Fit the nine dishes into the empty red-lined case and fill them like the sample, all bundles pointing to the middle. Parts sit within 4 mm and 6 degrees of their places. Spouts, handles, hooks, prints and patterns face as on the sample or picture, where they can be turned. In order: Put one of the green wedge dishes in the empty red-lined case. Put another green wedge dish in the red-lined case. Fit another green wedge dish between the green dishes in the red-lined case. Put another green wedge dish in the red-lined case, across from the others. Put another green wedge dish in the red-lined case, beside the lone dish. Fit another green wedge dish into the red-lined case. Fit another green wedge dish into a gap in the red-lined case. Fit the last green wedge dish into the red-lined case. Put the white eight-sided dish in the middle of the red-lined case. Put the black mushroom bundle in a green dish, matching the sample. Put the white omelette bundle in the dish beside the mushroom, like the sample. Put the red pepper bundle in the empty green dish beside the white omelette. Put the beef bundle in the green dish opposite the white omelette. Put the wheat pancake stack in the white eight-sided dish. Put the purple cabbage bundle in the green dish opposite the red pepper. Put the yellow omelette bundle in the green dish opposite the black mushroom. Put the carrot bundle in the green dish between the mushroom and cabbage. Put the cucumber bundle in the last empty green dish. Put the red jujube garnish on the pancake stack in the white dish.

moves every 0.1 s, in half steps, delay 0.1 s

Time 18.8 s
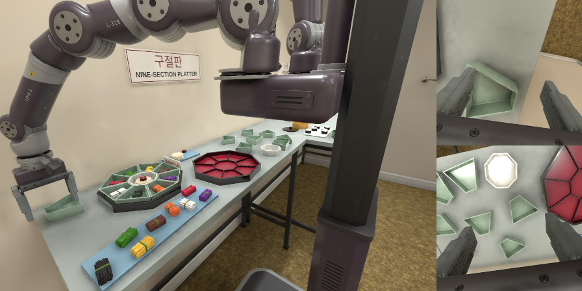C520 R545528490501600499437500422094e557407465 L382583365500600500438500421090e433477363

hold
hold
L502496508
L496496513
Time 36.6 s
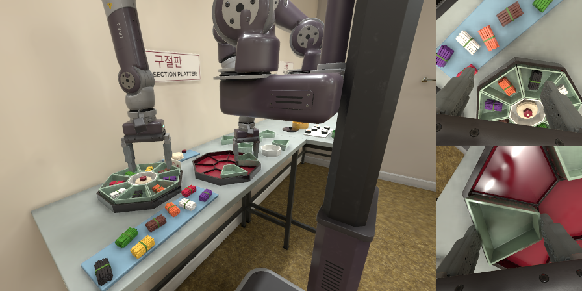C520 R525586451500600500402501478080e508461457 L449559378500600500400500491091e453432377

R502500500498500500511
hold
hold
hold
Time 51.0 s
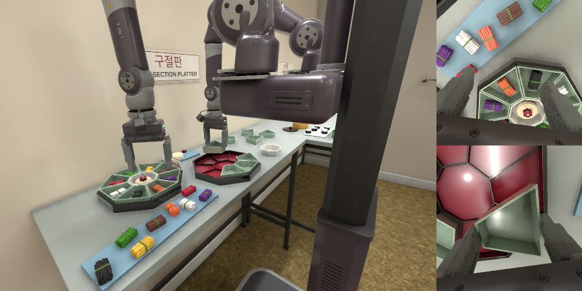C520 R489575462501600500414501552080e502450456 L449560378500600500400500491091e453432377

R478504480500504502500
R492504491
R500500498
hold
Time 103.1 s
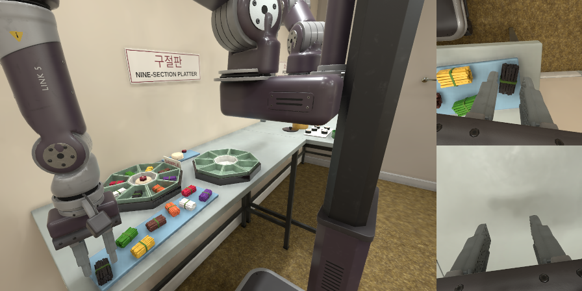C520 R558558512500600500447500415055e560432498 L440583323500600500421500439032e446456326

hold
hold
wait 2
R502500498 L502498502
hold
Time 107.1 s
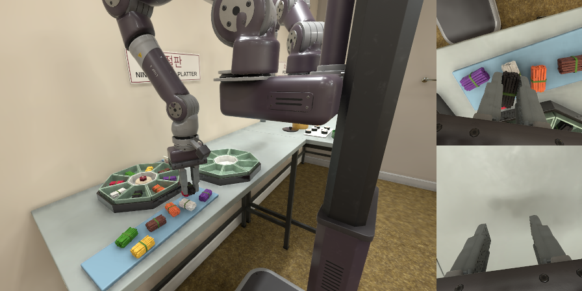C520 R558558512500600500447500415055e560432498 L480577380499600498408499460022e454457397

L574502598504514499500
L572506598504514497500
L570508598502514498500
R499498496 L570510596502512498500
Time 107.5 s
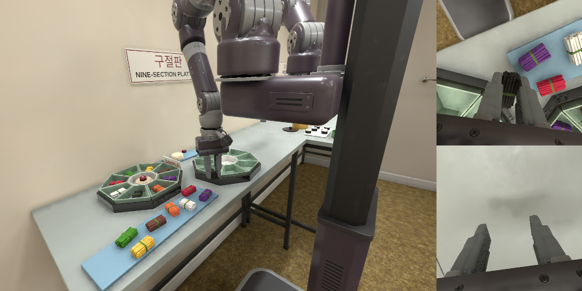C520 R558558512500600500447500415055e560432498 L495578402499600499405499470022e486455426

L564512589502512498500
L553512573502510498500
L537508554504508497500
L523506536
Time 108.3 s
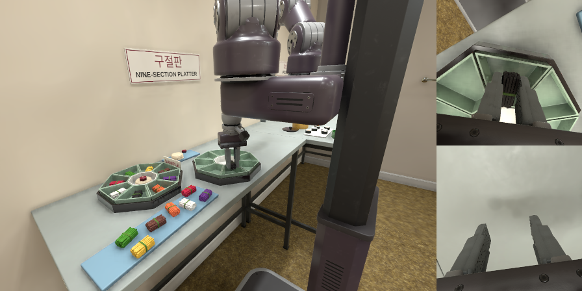C520 R558558512500600500447500415055e560432498 L508581421500600500403500478022e507454432

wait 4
L499498496
hold
hold
L500500498
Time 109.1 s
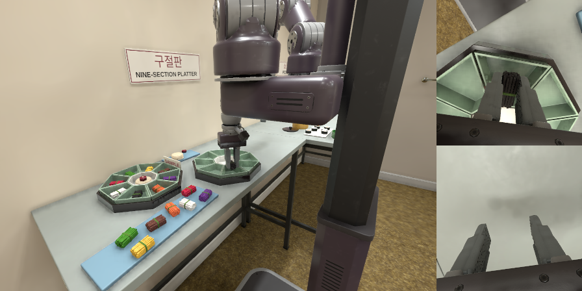C520 R558558512500600500447500415055e560432498 L508581421500600500403500478022e507454432

hold
L500506498
L499514496
L499522496
L500528498
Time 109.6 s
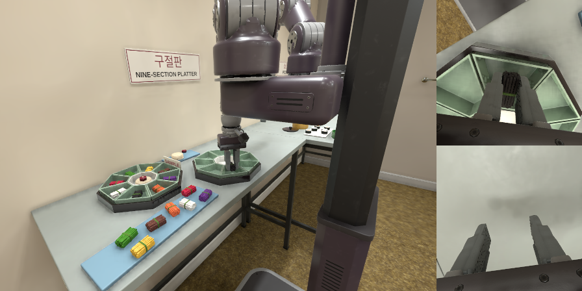C520 R558558512500600500447500415055e560432498 L508584421500600500403500478022e506458433

L500526498
L502520498
L501514496
L500508498
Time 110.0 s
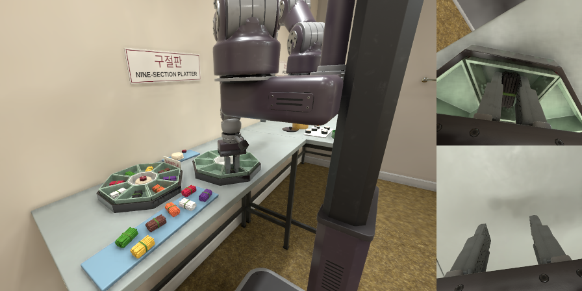C520 R558558512500600500447500415055e560432498 L508589421500600500403500478022e506463434

hold
hold
hold
L501498496500500502510
hold
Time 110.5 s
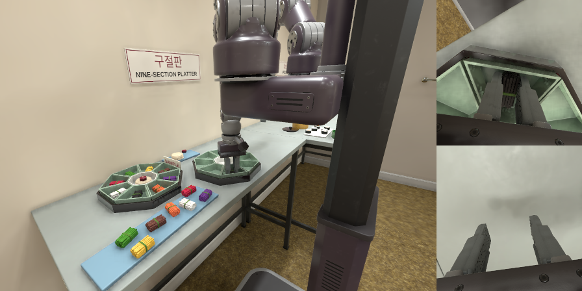C520 R558558512500600500447500415055e560432498 L508590421500600500403500478022e507464434

L500500498500500500500
L500500498
L500492498
L500478498
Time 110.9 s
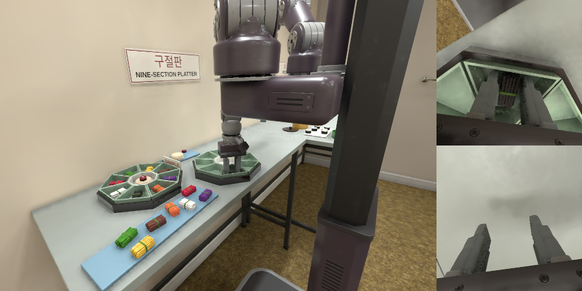C520 R558558512500600500447500415055e560432498 L508589421500600500402500478032e507463434

L499468494
L496464491500496500500
L485464476500488500500
L469468457500478500500
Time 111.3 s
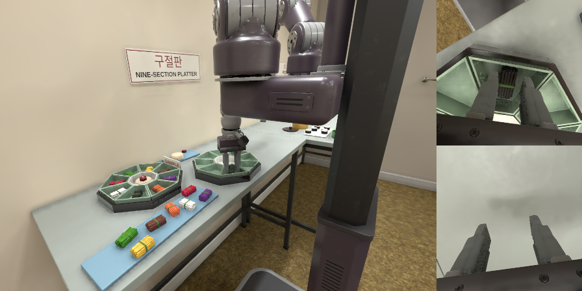C520 R558558512500600500447500415055e560432498 L507583420500600500403500475032e505456432

L453478436500468500500
L439490418500460500500
L431498409500454500500
L431504407500452502500
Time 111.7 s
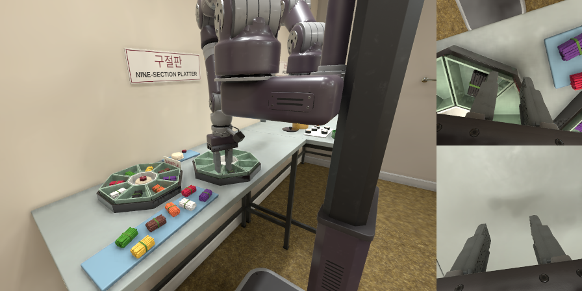C520 R558558512500600500447500415055e560432498 L496579405501600500413501451032e483456424

L431508407498454502500
L433512409498454502500
L441512416498458502500
L449512428498466502500e413514389
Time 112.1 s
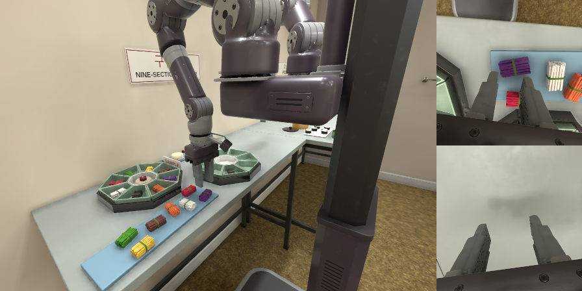C520 R558558512500600500447500415055e560432498 L481581386501600501435501424032e455461400

L463510446498474502500e442510413
L477506466498482500500e469504445
L488504482498490500500e487502474
Le497502493
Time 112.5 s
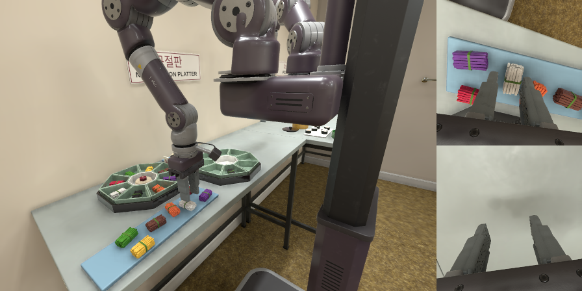C520 R558558512500600500447500415055e560432498 L474582376501600500450501414032e446462386

L500500498
hold
hold
L502512498
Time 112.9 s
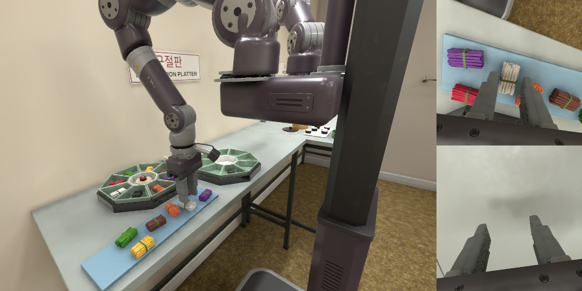C520 R558558512500600500447500415055e560432498 L474583375500600500450500413032e446462386

L501524496500502500500
L501528496
L502526498
L502518500
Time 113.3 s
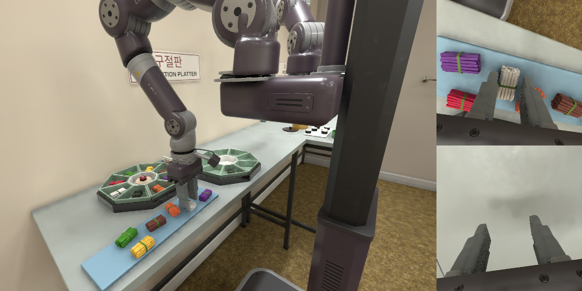C520 R558558512500600500447500415055e560432498 L474588375500600500450500414032e445469386

L502510500
hold
hold
hold
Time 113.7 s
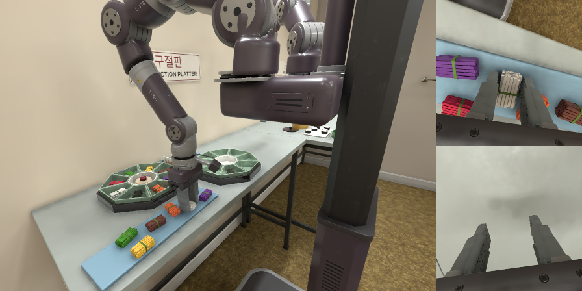C520 R558558512500600500447500415055e560432498 L474590375500600500450500414032e445470386

L500500498500500500497
hold
L502498498500500502497
L502498498
L502498498500500500497
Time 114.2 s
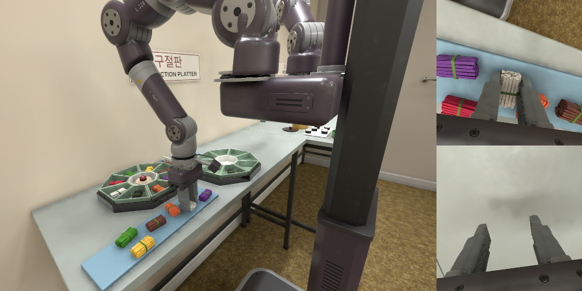C520 R558558512500600500447500415055e560432498 L474590375500600500450499414026e446470386

hold
L500492498
L500478498
L503466504502504500500
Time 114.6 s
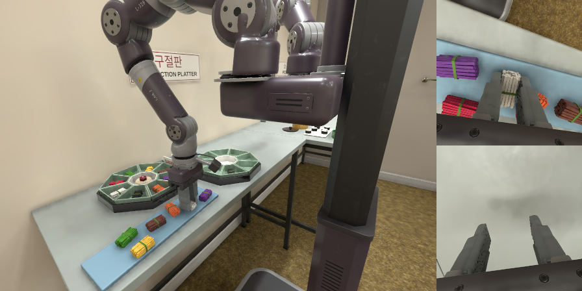C520 R558558512500600500447500415055e560432498 L474589375500600500450499414023e446468386

L506460511502512500500
L511460526500526500500
L515464546500544500500
L520470561500558500500
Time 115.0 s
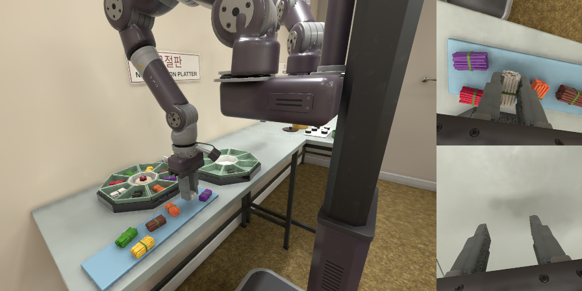C520 R558558512500600500447500415055e560432498 L475580380500600500437500422023e451458395

L522480569500566500500
L524488573500570500500
L525496575500572500500
L523502575502572498500
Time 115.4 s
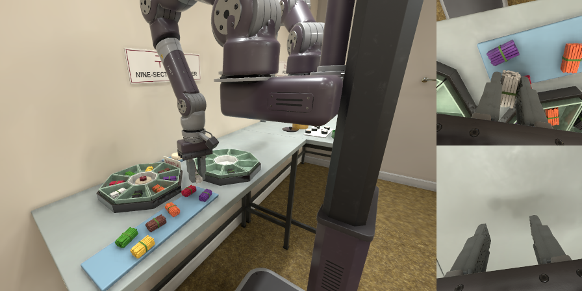C520 R558558512500600500447500415055e560432498 L480577395499600499407499462023e468453414

L523506575502572498500
L522508573502572500500
L524510573502570500500
L521510565502562500500
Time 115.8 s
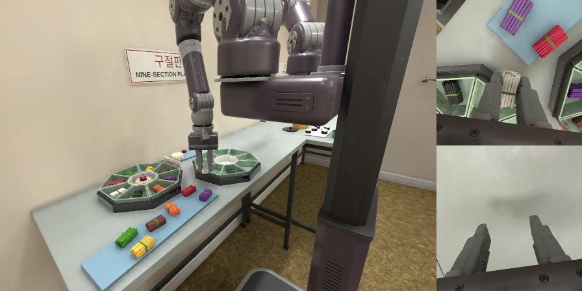C520 R558558512500600500447500415055e560432498 L485578412499600500401499516023e481452424

L517510554500552500500
L512508539500540498500
L507506525502526498500
L504504511502512500500
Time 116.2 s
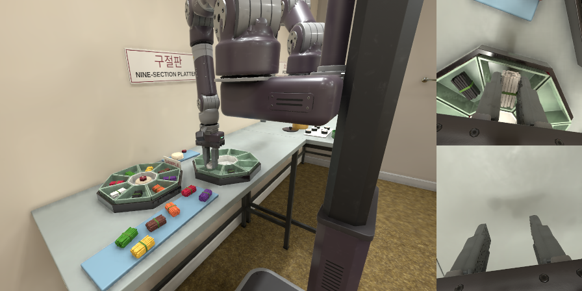C520 R558558512500600500447500415055e560432498 L489580423500600499414500550023e487453428

hold
hold
hold
L500506498
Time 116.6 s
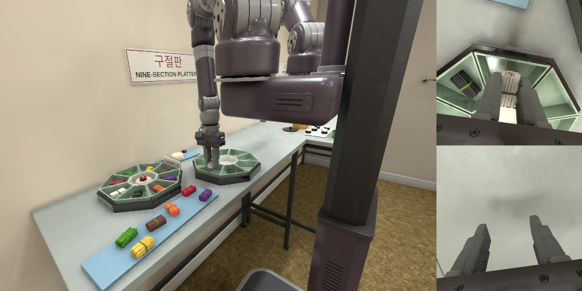C520 R558558512500600500447500415055e560432498 L489581424500600500415500553023e488454428

L500514498
L500522498
L499528496
L500526498
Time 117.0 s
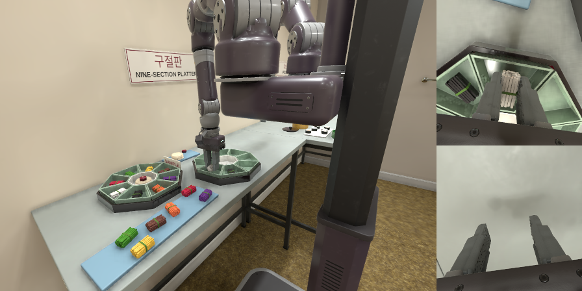C520 R558558512500600500447500415055e560432498 L489586425500600500415500553023e487459429

L499522496
L501514496
L502506498
L500502498
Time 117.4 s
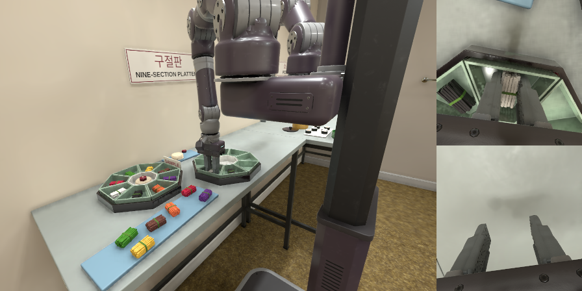C520 R558558512500600500447500415055e560432498 L489589424500600500415500553023e487462430

L500500498
hold
hold
L500498498500502500508
hold
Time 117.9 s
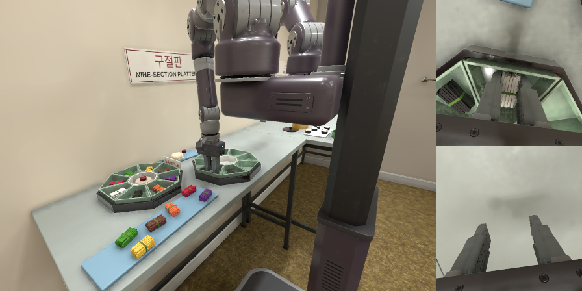C520 R558558512500600500447500415055e560432498 L489589424500600500415500553031e487462430

hold
hold
L501492496
L501480496
L499468496
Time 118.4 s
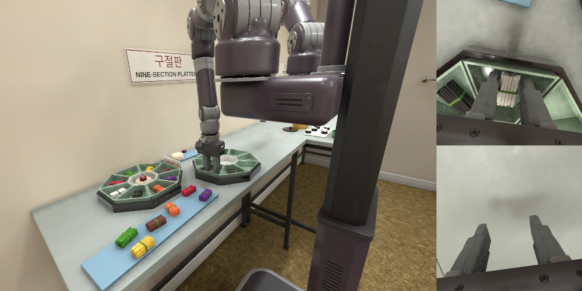C520 R558558512500600500447500415055e560432498 L489588424500600500416500554031e487460429

L497464493
L488466480
L478470461500502500500
L466480441500504500500
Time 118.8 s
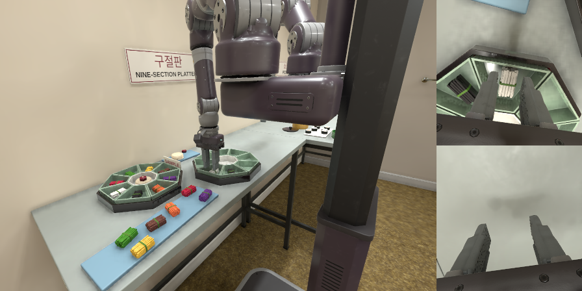C520 R558558512500600500447500415055e560432498 L487581421500600500416500554031e483453425

L455492427500504500500
Re500500498 L452504420500506500500e418512457
L451510418
L457512425498504502500
